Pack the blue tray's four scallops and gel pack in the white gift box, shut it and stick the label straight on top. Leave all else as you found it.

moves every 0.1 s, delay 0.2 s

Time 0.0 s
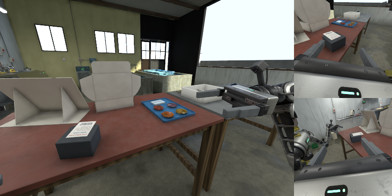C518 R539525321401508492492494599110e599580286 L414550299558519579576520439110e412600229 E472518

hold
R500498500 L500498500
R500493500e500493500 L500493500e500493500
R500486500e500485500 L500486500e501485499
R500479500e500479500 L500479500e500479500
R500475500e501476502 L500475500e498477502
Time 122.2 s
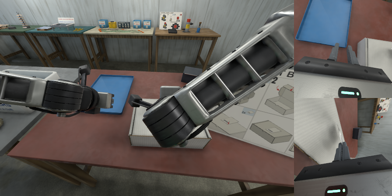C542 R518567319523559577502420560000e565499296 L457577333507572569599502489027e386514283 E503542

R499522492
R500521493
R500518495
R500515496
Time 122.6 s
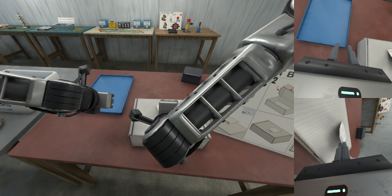C542 R518578315524559577502420560000e559507300 L457577333507572569599502489027e386514283 E503542

R500514498
R500512500
R500507501
R500503500
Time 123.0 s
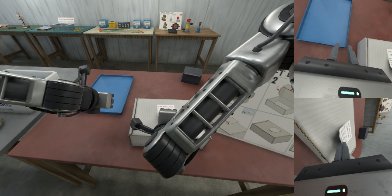C542 R518583314523559577502420560000e557510302 L457577333507572569599502488027e386514283 E503542

hold
hold
hold
hold
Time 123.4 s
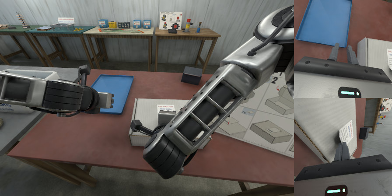C542 R518584314523559577502420560000e556512302 L457577333507572569599502488027e386514283 E503542

hold
R500499500500500500512
R500497502
R500495504500500500505
hold
R500498500
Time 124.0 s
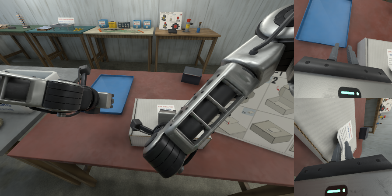C542 R518584315524559577502420560017e556511302 L457577333507572569599502488027e386514283 E503542

R497494492e492489498
R495488485e483479494
R494486482e480476492
R495488484e481479491
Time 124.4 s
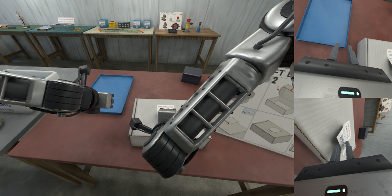C542 R517581313523559577502420560017e556509301 L457577333507572569599502488027e386514283 E503542

R497493490e488487494
hold
hold
hold
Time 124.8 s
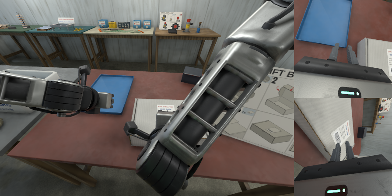C542 R515577308523559577502420560017e549500298 L457577333507572569599502489027e386514283 E503542

R503498510498501504494
R506497521496502508490
R508500532492503510500
R506505538490503510495
R504510540488502508500
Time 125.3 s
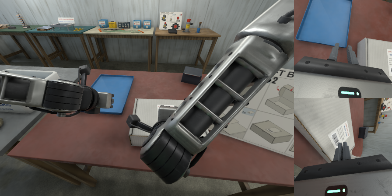C542 R516576312521562575508422562003e556499298 L457577333507572569599502488027e386514283 E503542

R503514538488501505500
R502516531489500503500
R501517522492500502500
R500517512496500501500e500508504
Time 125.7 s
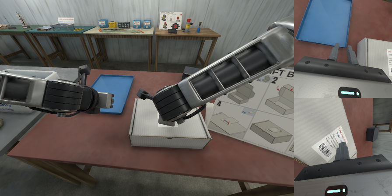C542 R518580328516576563518435574000e572502296 L457577333507572569599502488027e386514283 E503542

R500516504
R499510500
R500505499
R500498499
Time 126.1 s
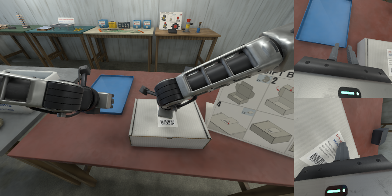C542 R519587335515581557519441578000e573507298 L457577333507572569599502489027e386514283 E503542

R500490496
R499488486
R499492477
R499500478
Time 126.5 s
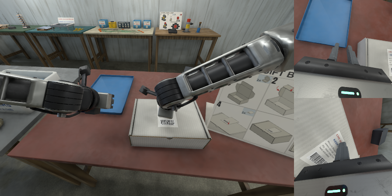C542 R519585334515581557519441578000e573506297 L457578333507572569599502488027e386514283 E503542

R500507484
R499513491
R500514497
R500509500
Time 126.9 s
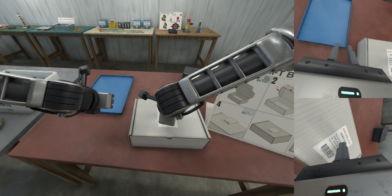C542 R518585326514581557519441578000e573505297 L457577333507572569599502488027e386514283 E503542

R500505500
R500497500e501496498
R500490497e503489495
R500487487
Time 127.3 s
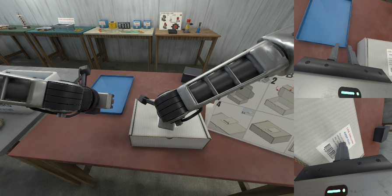C542 R518587325515580558519440578000e572507298 L457577333507572569599502489027e386514284 E503542

R499491477
R499501478
R500508485
R500514492
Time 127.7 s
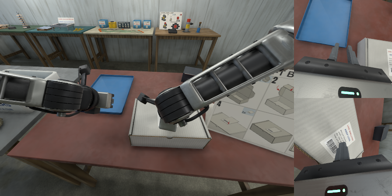C542 R518583320514581557519441578000e572503296 L457577333507572569599502488027e386514283 E503542

R500515497
R500509500
R500506500
hold
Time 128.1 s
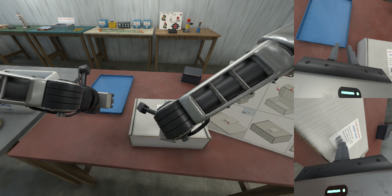C542 R518587315515580558519441578000e570505298 L457577333507572569599502489027e386514283 E503542

hold
R500494500
R502483501498500501510
R509473504499500501507e518480486
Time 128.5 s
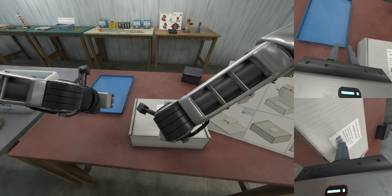C542 R518587315515580558519440578000e570505298 L457577333507572569599502489027e386514283 E503542

R518471505500500500516
R532477509
R543486512500500500514
R548492514
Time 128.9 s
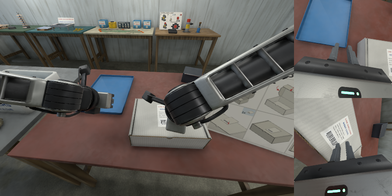C542 R523577317514581557519441578018e577499293 L457577333507572569599502488027e386514283 E503542

R548493513500500500513
R549493513e545507462
R549494513500500500512e542513460
R547494513e539524462
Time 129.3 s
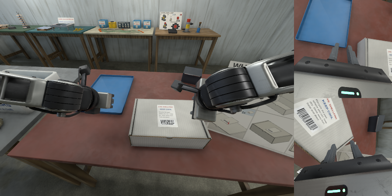C542 R544573323514581557520441579044e599500280 L457577333507572569599502488027e386514283 E503542

R543495512500500500504e532528466
R533496509e520520475
R521497506
R510498503
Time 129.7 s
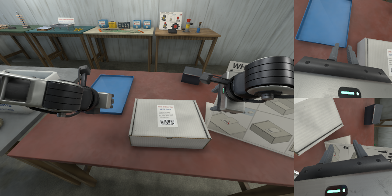C542 R563570328513581557520441579060e615508263 L457577333507572569599502488027e386514283 E503542

hold
hold
hold
hold
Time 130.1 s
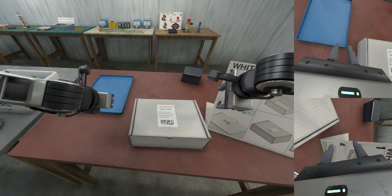C542 R567570329514581557520441579060e619511259 L457577333507572569599502488027e386514283 E503542

hold
hold
hold
hold
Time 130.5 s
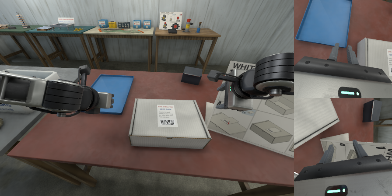C542 R567570329514581557520441579060e619511259 L457577333507572569599502488027e386514283 E503542

hold
hold
hold
hold
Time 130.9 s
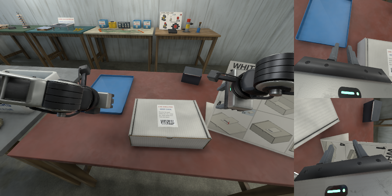C542 R567570329514581557520441579060e618511259 L457577333507572569599502488027e386514283 E503542

done
